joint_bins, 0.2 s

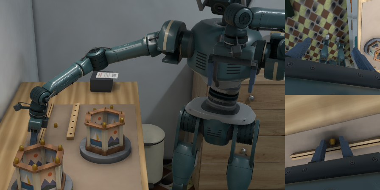R joints 49 66 -58 51 -107 67 -131, 449 -654 33, 9 -19 -98, -90 -43 0, 36. L joints 132 20 -112 73 -51 97 -133, 486 113 439, 0 0 -100, 0 -100 0, 110. Torso joints 476. Base. Camera 1663 298 934, -84 -33 -42, -38 93 2

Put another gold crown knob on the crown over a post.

127 126 128 125 128 126 127 83 128 128 128 128 128 128 128 255 128 128 128 128
